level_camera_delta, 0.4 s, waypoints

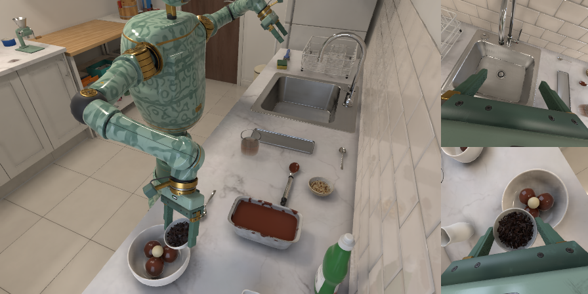R -102 601 408, -10 91 -40, -73 20 65, 84. L 300 386 1347, 67 70 -23, -33 0 -94, 110. Base. Camera 716, 0 62 79, 100 0 0

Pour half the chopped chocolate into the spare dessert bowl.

R495499499506500466495 L500500500 B500500500
